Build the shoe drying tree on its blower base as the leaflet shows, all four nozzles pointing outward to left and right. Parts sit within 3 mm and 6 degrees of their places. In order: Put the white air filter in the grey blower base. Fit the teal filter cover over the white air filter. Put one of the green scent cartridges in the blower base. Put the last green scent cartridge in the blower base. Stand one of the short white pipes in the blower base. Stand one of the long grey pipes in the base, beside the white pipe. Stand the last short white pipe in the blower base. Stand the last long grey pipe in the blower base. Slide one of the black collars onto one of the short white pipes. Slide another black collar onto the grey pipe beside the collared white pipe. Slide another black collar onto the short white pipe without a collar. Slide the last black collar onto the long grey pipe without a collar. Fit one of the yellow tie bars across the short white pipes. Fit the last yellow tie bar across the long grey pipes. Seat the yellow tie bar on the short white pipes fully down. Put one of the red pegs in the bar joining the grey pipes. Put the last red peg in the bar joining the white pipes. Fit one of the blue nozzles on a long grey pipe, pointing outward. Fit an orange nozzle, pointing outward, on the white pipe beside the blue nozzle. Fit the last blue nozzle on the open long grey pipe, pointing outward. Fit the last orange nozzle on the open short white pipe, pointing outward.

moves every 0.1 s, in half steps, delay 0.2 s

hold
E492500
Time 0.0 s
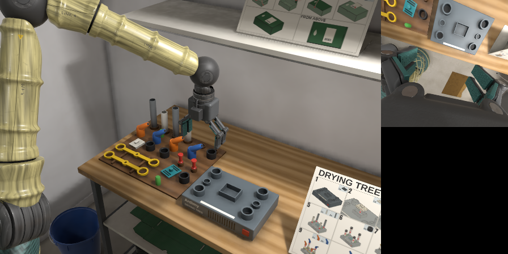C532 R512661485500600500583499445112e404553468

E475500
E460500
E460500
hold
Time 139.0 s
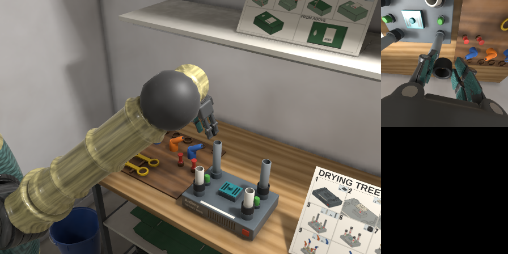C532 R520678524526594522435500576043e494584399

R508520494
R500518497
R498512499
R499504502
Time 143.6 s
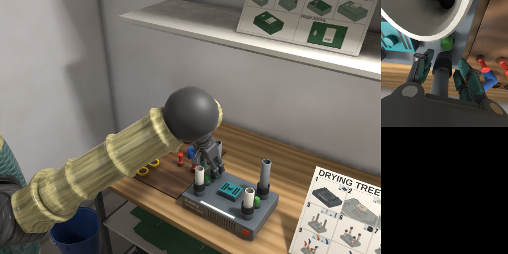C532 R523719521526594522434501575060e503595411

R500490500
R499480502
R499460502
R500438500e491486471
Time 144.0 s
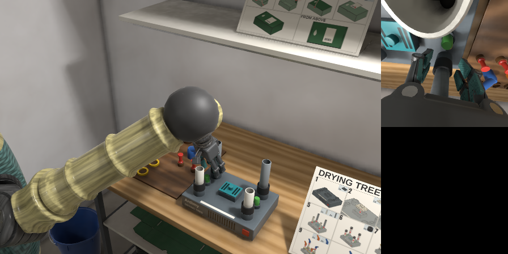C532 R523717521526594522434501575060e502594410

R498416499e487482463
R498400499e482476460
R499402502e480476465
R497414503e483480474
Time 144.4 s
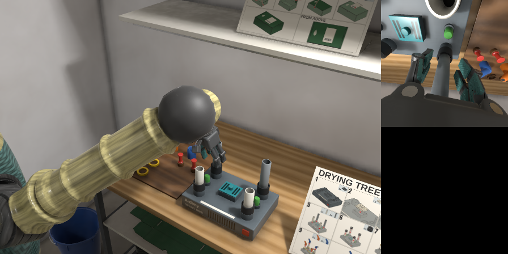C532 R523700521526594522434500575060e499590402

R493434505499502502500
R486450509499506502500
R469468521497514503500
R446482532495524506500
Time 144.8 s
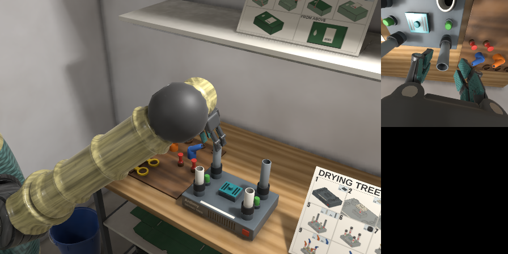C532 R522685522525594521435500576060e496585399

R421498548493536508500e461456588
R405512558495544509500e454458608
R397528561494546510500e452464620
R394536564495548512500e449474623
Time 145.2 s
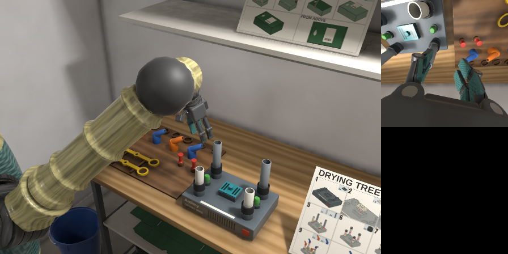C532 R506684531524596512456500590060e487576416

R394544564497550513500e452486620
R395548563499548513500e456496612
R395552563499548513500e457504608
R398556560502546513500
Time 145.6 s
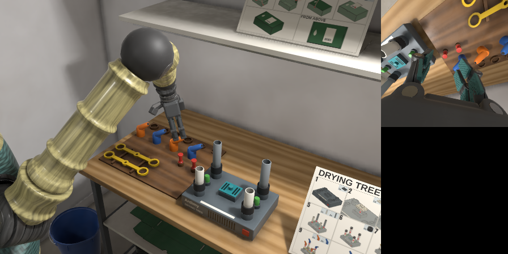C532 R483693545518598501492501600060e476572443

R398560560502546513500
R401562559504544511500
R405568558505542512500
R410572555505542512500
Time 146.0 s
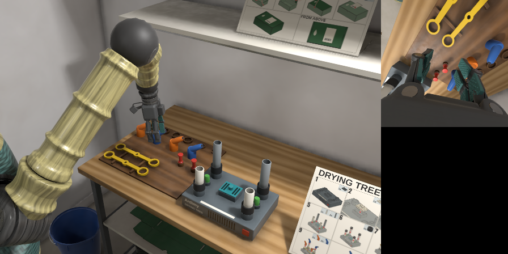C532 R458708560509600497530500595060e465575466

R424572548505536510500e469534576
R437570538505530507500e474534567
R455564527506520505500e481532552
R476556516505512504500
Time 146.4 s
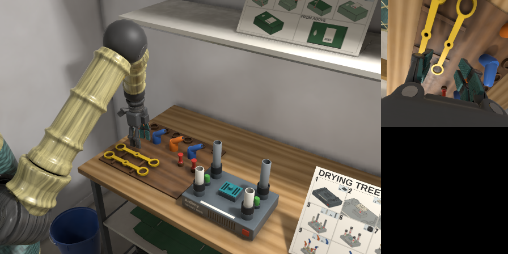C532 R444722569502600498552500586060e457582483

R492540506
R499526502
R500512500
hold
